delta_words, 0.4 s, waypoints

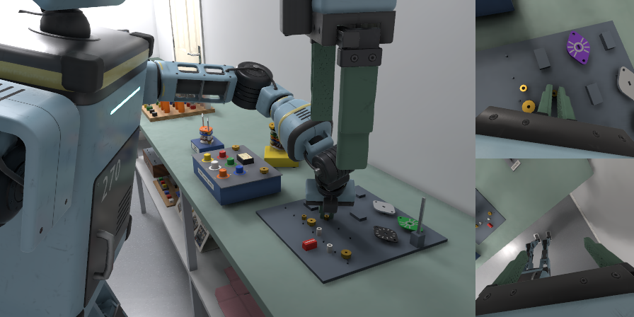R 78 106 326, 0 100 0, -2 0 -100, 110. L 204 522 894, 6 87 49, 99 0 -13, 11. Base. Camera 547, -2 37 93, 100 4 0

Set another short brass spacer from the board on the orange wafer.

R right 0 L up 20 close 3 B500500500
